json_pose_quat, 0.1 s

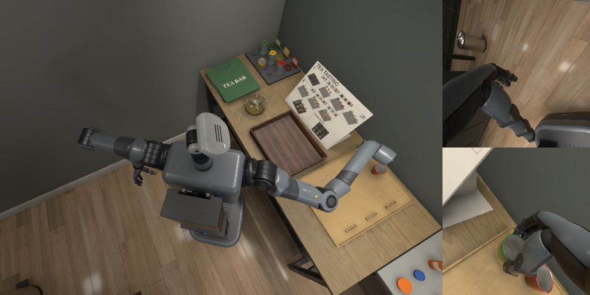R 385 -782 931, -2 1 -100, 86 -51 -2, 51, tips 17 11 124, 26 78 125, 6 78 124, -13 42 57. L 97 472 683, -15 -50 -85, 44 -80 40, 96, tips 17 13 122, 29 -106 123, 6 -107 125, -18 -107 121. Base. Camera -183 -137 2000, 40 11 -91, 19 -98 -4
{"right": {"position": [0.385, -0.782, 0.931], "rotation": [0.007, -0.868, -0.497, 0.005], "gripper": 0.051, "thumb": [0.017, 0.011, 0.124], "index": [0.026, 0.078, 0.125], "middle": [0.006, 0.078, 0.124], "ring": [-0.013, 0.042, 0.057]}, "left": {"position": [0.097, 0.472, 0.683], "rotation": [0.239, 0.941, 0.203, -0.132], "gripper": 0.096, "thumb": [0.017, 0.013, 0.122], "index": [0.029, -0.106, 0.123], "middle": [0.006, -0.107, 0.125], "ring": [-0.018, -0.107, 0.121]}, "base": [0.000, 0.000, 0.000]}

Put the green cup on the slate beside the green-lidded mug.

{"right": {"position": [0.370, -0.756, 0.962], "rotation": [0.006, -0.860, -0.510, 0.005], "gripper": 0.036, "thumb": [0.018, 0.028, 0.122], "index": [0.025, 0.070, 0.124], "middle": [0.006, 0.068, 0.122], "ring": [-0.013, 0.041, 0.057]}}
